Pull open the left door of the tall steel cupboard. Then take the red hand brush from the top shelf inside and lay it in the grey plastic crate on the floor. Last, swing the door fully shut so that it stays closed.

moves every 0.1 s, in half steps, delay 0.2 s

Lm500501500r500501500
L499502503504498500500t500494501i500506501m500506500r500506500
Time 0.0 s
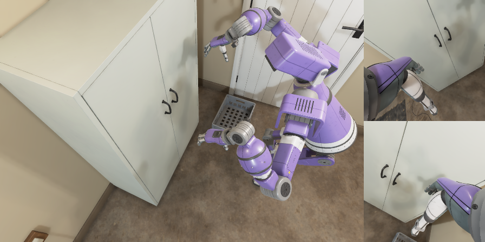C556 R532707484500600500410500543096t515488623i521606624m504606625r487607622e605684524 L521729368500600500590500456096t515512623i521394624m504394625r487393622e578733319

L494502506509496499500t500489501i500511501m500512500r500512500
L490506510517492502500t500489501i500512501m500512500r500512500
L487510517526486501500t500487500i500512500m500512500r500512500
L482512522532484500500t500488500i500511500m500512500r500512500
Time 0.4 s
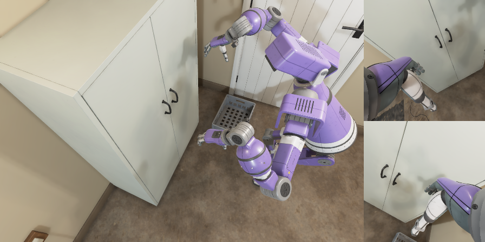C556 R532707484500600500410500543096t515488623i521606624m504606625r487607622e605684524 L520729369500600503591501458091t515507624i521401625m504400625r488399622e578733319

L479514524535482501500t500488500i500511500m500512500r500512500
L477516525536482502500t500487500i500511500m500512500r500512500
L477518527534482503500t500489500i500512500m500512500r500512500
L476520530533482504500t500490500i500512500m500512500r500512500
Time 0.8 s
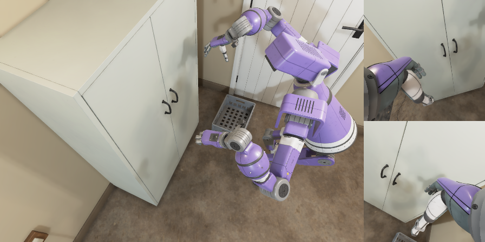C556 R532707484500600500410500543096t515488623i521606624m504606625r487607622e605684524 L516731374498597524595510469061t515492624i521415626m504415625r488415622e580741321

L475522533533482504500t500491500i500506500m500505500r500505500
L473526537533482504500t500498500i500506500m500505500r500505500
L468530541533482504500t500497500i500503500m500503500
L468530544532480507500t500500499i500502500m500501500
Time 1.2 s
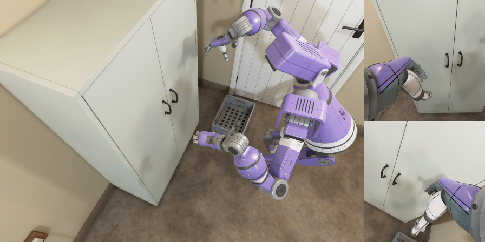C556 R532707484500600500410500543096t515488623i521606624m504606625r487607622e605684524 L510735382489586549597519488034t515478624i521429626m504428625r488428622e582751325

L465534548530478508500t500491498i500505499m500502499
L464536550530478508500t500498500i500501500m500501500
L465536552528478509500t500496500i500503500m500502500
L466536554528476509500t501492499i500505499m500504500
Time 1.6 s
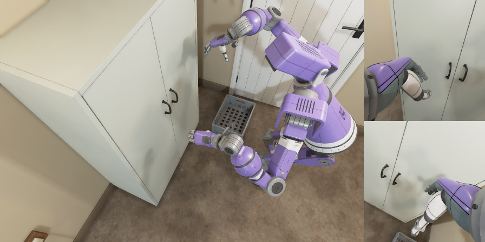C556 R532707484500600500410500543096t515488623i521606624m504606625r487607622e605684524 L503741391479574564597524505030t515476624i521432625m504431625r488431622e584762332

L467534556528474509500t500501501i500498500m500499500
L471532554527474507500m500499500
L473530550526474506500t499506501
L475528549528474505500
